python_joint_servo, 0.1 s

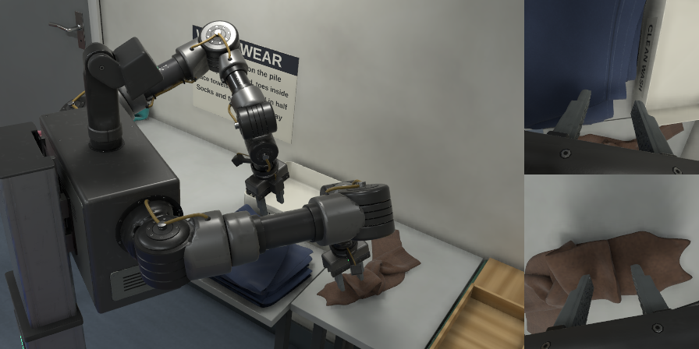R joints 96 16 -122 91 -57 -11 78, 602 -155 787, 29 -2 -96, -95 4 -29, 47. L joints 114 5 -114 113 -68 0 121, 489 71 912, 25 7 -97, 93 25 26, 51. Torso joints 667. Base. Camera -219 -1044 1847, 44 72 -54, 87 -49 5
right.servo_j([1.680, 0.275, -2.123, 1.594, -0.987, -0.200, 1.355])
right.gripper.move(0.047)
left.servo_j([1.981, 0.080, -1.996, 1.978, -1.194, 0.003, 2.111])
left.gripper.move(0.051)
torso.move(0.667)
base.move(0.000, 0.000, 0.000)

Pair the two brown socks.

right.servo_j([1.686, 0.259, -2.102, 1.489, -1.036, 0.008, 1.284])
right.gripper.move(0.051)
